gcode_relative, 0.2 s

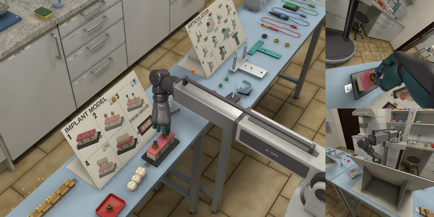R 707 -29 978, 0 0 -100, -60 80 0, 12, tips 16 35 122, 24 61 123, 6 62 123, -8 31 78, -18 32 69. Base. Camera 118 890 2227, 38 -59 -71, -84 -54 -1

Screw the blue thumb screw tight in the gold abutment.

G91 G1 X0.0 Y0.0 Z0.0 A0.0 B0.0 C0.0 S0.0
M100 (thumb) 0.0 6.1 -3.0
M100 (index) 0.0 -3.9 -1.2
M100 (middle) 0.0 -3.8 -2.0
M100 (ring) 0.0 0.0 -1.0
M100 (little) 1.0 -1.0 -3.3
